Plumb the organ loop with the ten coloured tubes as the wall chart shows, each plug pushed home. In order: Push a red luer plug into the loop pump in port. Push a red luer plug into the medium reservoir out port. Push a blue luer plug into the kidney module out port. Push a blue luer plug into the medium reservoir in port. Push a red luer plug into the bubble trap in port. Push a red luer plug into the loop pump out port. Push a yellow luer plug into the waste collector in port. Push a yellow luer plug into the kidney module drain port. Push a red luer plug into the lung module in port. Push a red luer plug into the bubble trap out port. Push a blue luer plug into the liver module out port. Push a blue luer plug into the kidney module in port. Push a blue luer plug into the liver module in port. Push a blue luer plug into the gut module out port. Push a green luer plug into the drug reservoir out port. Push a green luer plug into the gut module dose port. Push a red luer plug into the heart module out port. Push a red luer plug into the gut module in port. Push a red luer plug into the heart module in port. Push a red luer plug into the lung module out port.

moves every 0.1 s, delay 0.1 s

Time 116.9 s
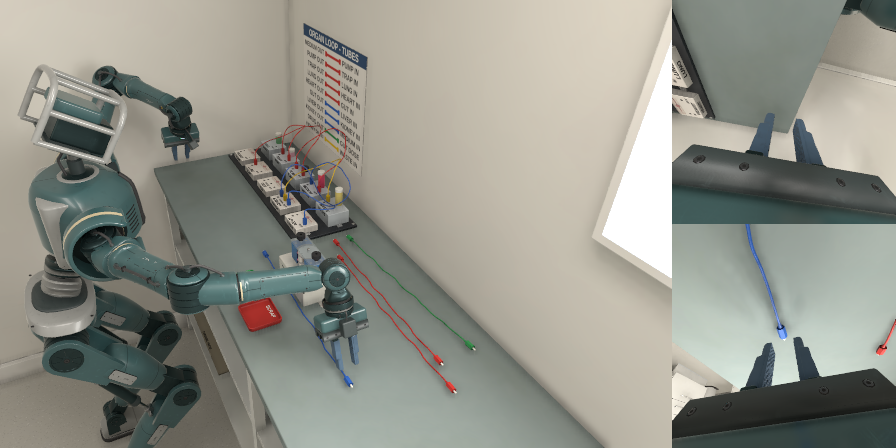C534 R514732455517594469589499546028e430682459 L374702652481591537411500454028e320646669

R500518499
R500515500
R500512500
R500507500
hold
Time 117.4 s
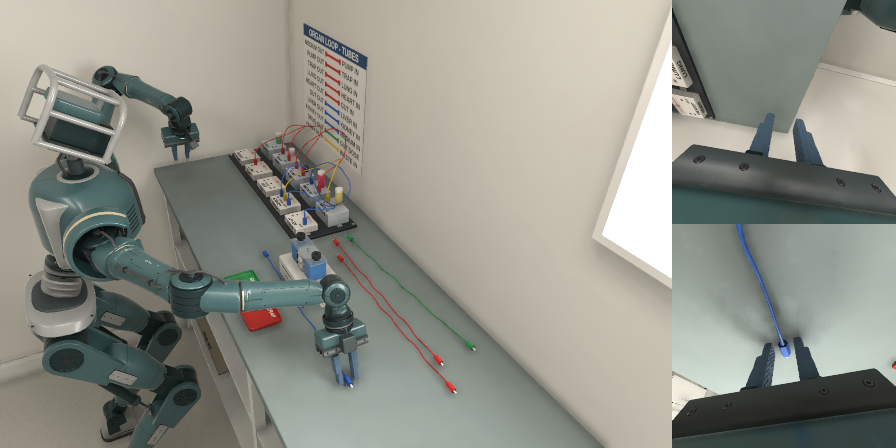C534 R514742454517594469589499545028e431685459 L374701652481591537411500454028e320646669

hold
R500503500500500500473
hold
hold
hold
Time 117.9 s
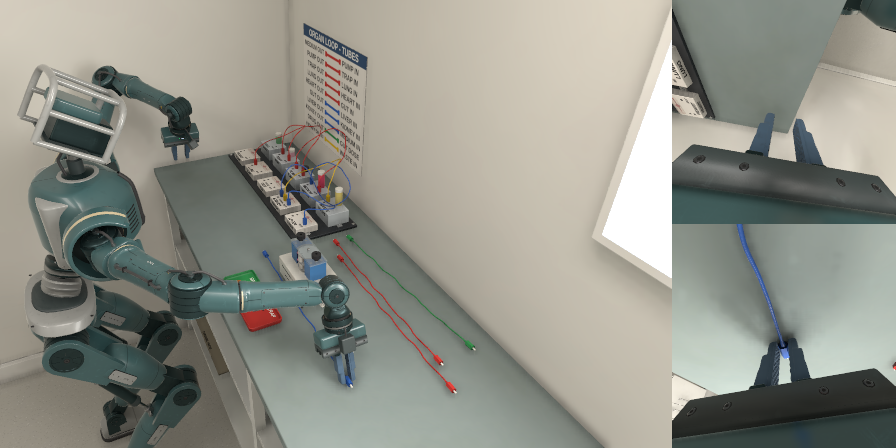C534 R514742454517593469589499545014e431685459 L373702652481591537411500454028e320646669

hold
hold
R500489501502501500500
R498474502505503499500
R492459504508506497500
R487451507511509495500
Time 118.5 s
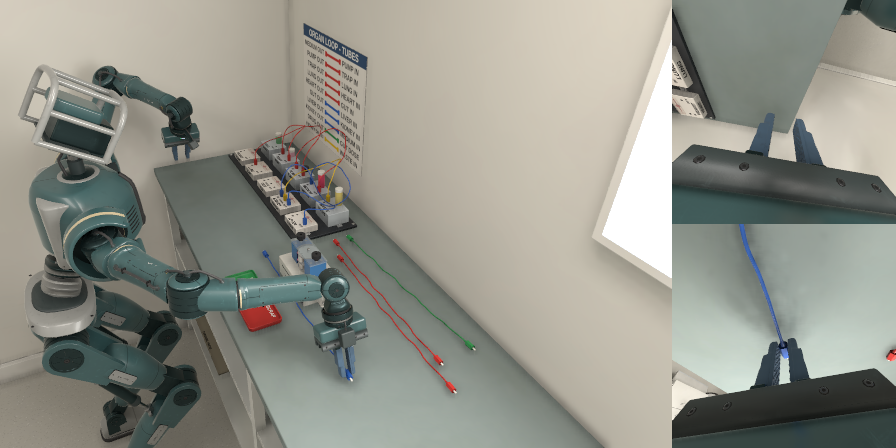C534 R513734455517595473591495542013e430683458 L374702652481591537411500454028e320646669

R484449509513510495500
R482451510513510496500
R481451512512510496500
R480451513512511496500
R479452515512510495500
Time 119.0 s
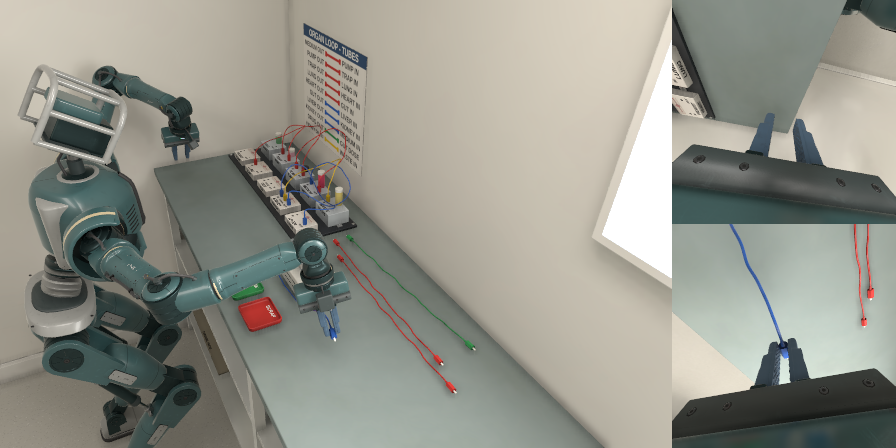C534 R503707460523597492595479522013e422679450 L374701652481591537411500454028e320646669

R479453516513510495500
R480453518513510496500
R481454520512510496500e496489499
R481455523512510495500e496488499
R481455525513510495500
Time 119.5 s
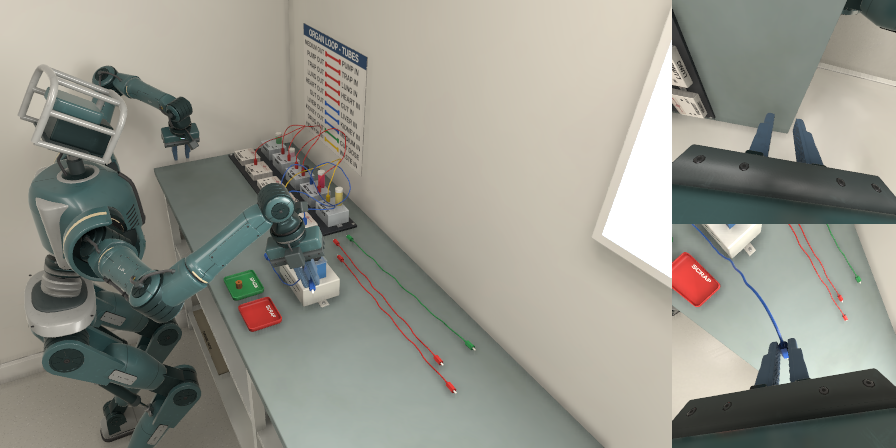C534 R492681470532594510595468497013e418676447 L374702652481591537411500454028e320646669

R482457528513510495500
R484458531512510495500
R485459534512510496500
R485461536513510496500
R487463539513510495500
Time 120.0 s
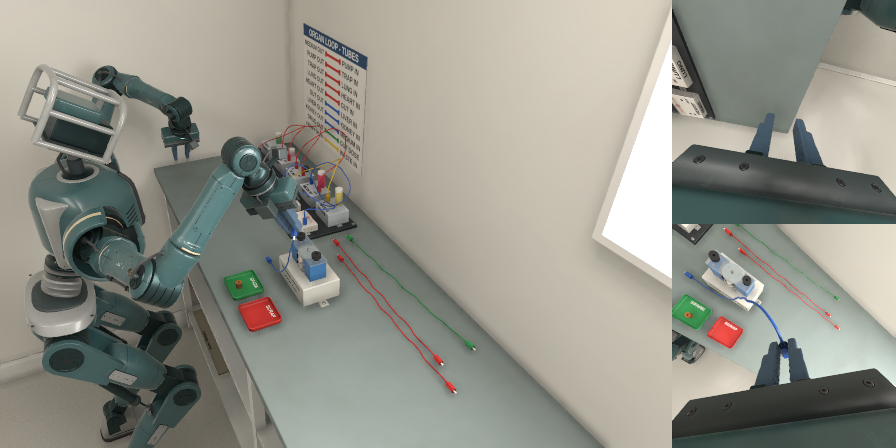C534 R482657487543587524589464471013e418669449 L374702652481591537411500454028e320645669

R489464541513510495500e501482510
R490466543513510495500
R491467544513510495500
R492469545513510495500
R493471546512510495500
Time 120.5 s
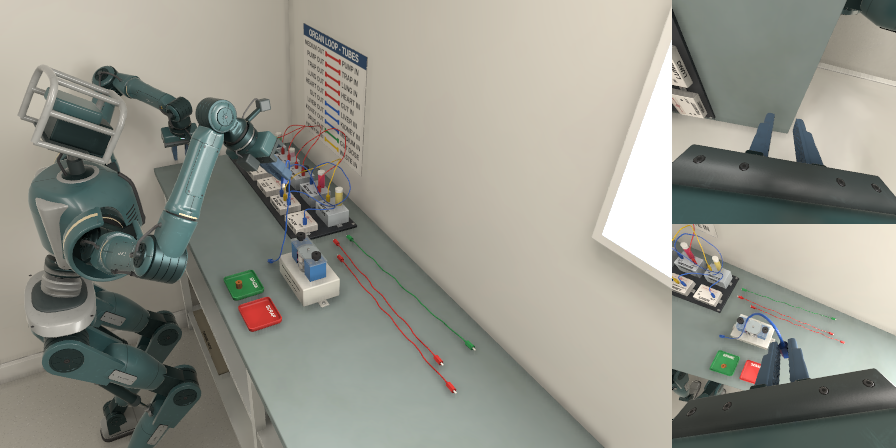C534 R476638510556575535577467446013e420659455 L374701652481591537411500454028e320646669

R494472547512510495500
R495473548513510494500
R495474548513510494500e501479522
R495474548513510495500
R496474548513510495500
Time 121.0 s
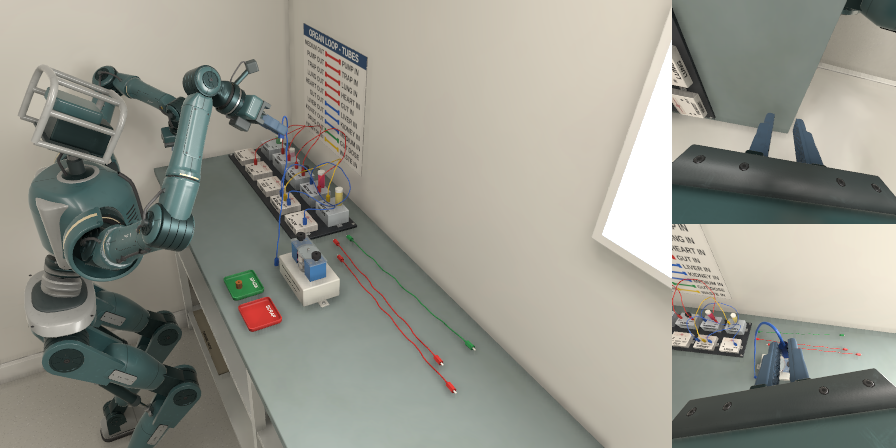C534 R472623536570561538562475426013e422648467 L374701652481591537411500454028e320646669

R497476549513510495500
R497478546512509495500
R497480541511508495500
R498483536510508496500
R499485533508507496500
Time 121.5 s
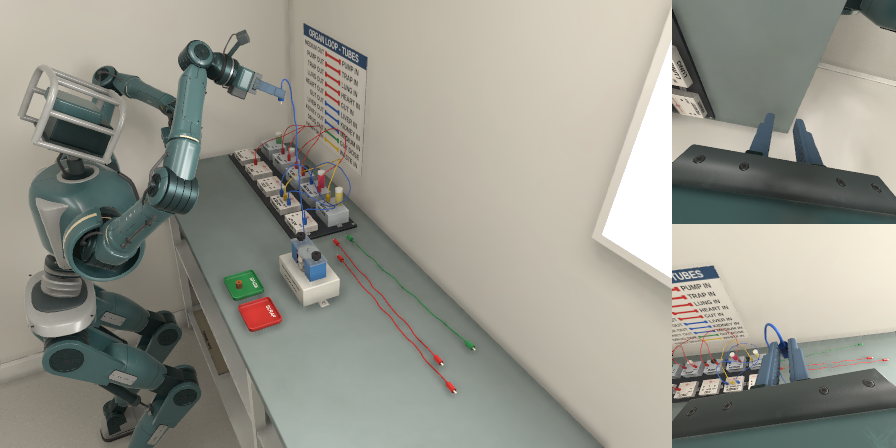C534 R470610561581546537546489412013e422638484 L374702652481591537411500454028e320646669

R499487529507506497500
R498488525507505497500
R498490521506504497500
R499492517504503498500
R500494512503502499500
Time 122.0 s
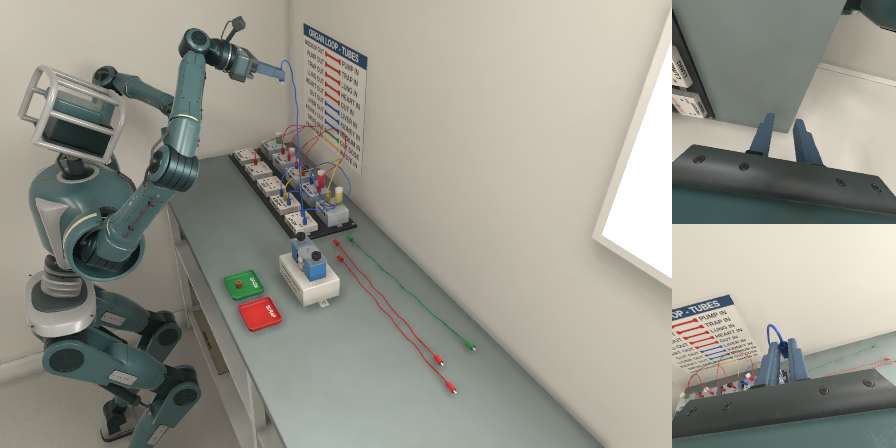C534 R469604575586537534537499407013e419632498 L374702652481591537411500454028e320646669

R500496508502502499500
R500498504
hold
R500500500501500500500
hold
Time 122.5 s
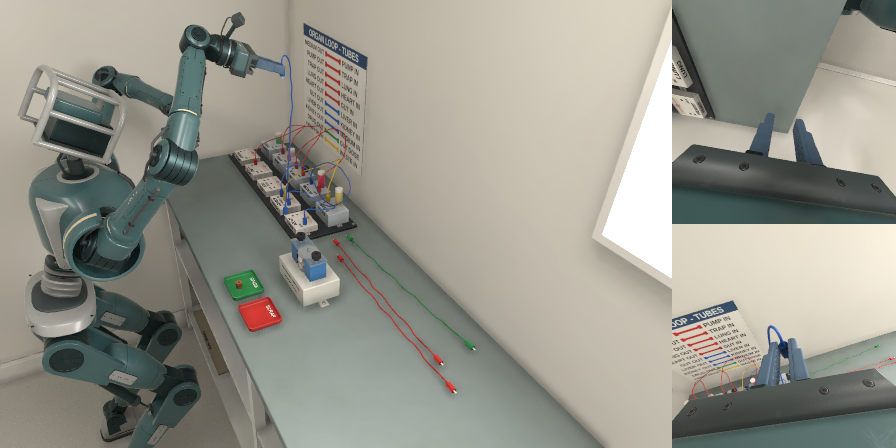C534 R469602578588536533535501406013e418631503 L374702652481591537411500454028e320646669

hold
hold
hold
hold
hold
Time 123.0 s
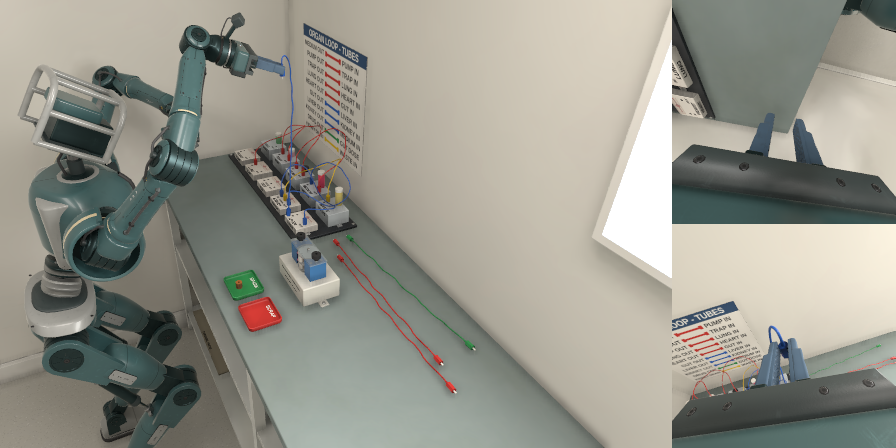C534 R469602578588536533535501406013e418631502 L374702652481591537411500454028e320646669

hold
hold
hold
hold
hold
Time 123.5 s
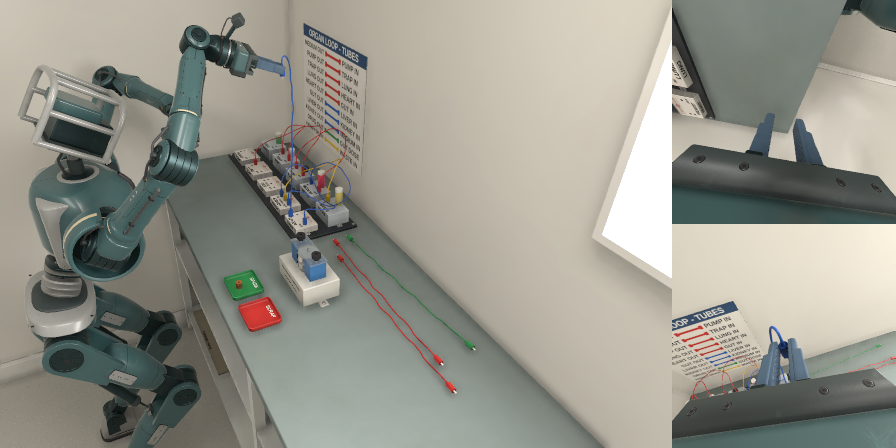C534 R469602578588536533535501406013e418631502 L374702652481591537411500454028e320646669

hold
hold
hold
hold
hold
